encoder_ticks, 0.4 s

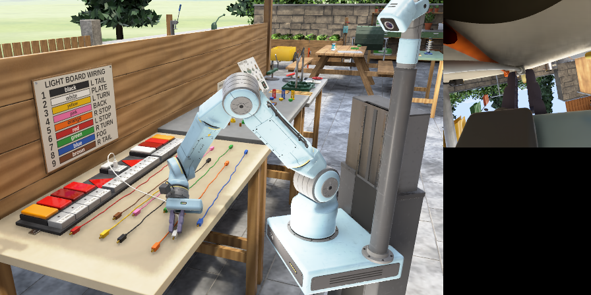R joints -15 38 -36 121 59 85 6, 527 47 860, 25 72 -65, -94 33 1, 13. Torso joints 426. Base. Camera 631 1047 1460, -23 -91 -33, -97 24 0
1874,2481,1635,3426,2725,3014,2113,13,426,0,0,2048

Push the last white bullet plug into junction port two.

1874,2478,1635,3430,2726,3012,2110,0,426,0,0,2048
